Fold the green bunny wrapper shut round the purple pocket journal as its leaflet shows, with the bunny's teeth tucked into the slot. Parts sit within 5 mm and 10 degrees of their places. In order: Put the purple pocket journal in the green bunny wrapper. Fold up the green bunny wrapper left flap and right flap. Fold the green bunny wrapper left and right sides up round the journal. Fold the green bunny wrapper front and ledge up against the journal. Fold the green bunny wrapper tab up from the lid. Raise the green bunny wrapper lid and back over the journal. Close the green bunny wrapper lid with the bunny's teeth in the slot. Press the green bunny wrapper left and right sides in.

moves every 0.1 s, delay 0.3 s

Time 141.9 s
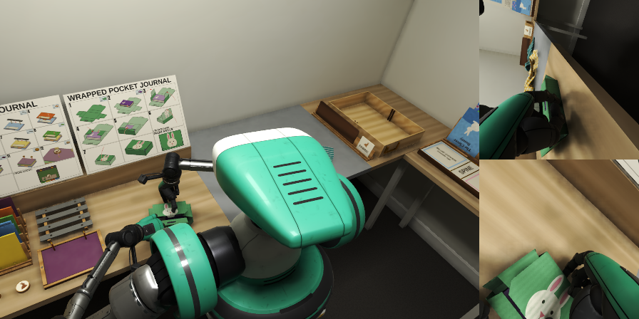C542 R458759462522590462456544578042t515509617i514586618m506544574r490541566l479539560e544700455 L447764437481579558409509459000t532422595i529390621m505460564r490462559l478462554e421708321

R500500499i501497500
hold
hold
hold
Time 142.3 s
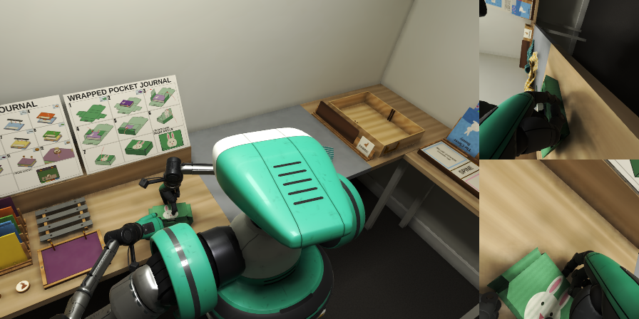C542 R458759461519591465456540580042t515509617i515586618m506544574r490541566l479539560e545701456 L446764438482579558409509461000t532422595i529390622m505460564r490462559l478462554e421709322

Ri500498501
Li499499499
R500500500
L500500500i499500499
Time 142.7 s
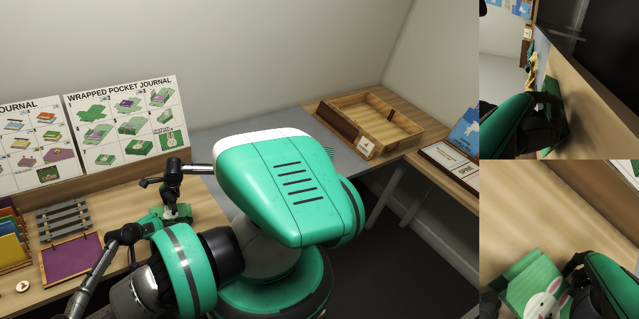C542 R458759461520591464456541580041t515509617i515585618m506544574r490541566l479539560e545701456 L446764438482579558409509461000t532422595i529390622m505460564r490462559l478462554e421709321

R500500501 Li499500500
L500499499
Li499501501
R500500500
